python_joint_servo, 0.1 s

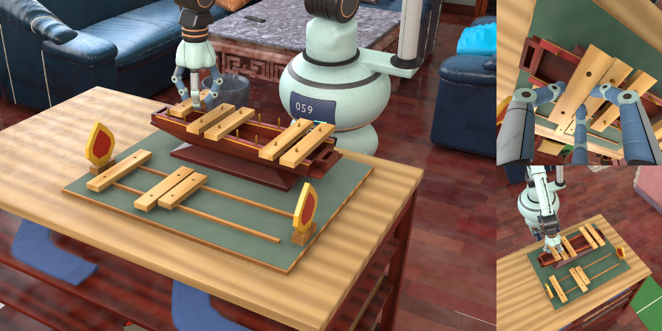R joints 12 24 100 1 49 -103, 481 -105 146, 0 -1 -100, 0 100 -1, 37, tips 0 -31 146, 19 15 144, -19 15 145. Torso joints 289. Base. Camera 1544 682 711, -75 -45 -49, -52 85 1
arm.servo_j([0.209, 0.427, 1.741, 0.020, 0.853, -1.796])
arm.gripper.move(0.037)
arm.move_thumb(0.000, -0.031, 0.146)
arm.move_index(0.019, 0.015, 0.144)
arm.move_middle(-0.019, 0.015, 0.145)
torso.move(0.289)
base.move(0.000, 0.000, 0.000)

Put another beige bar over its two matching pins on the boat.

arm.servo_j([0.208, 0.440, 1.748, 0.021, 0.832, -1.796])
arm.gripper.move(0.022)
arm.move_thumb(0.000, -0.021, 0.143)
arm.move_index(0.017, 0.009, 0.143)
arm.move_middle(-0.016, 0.010, 0.143)
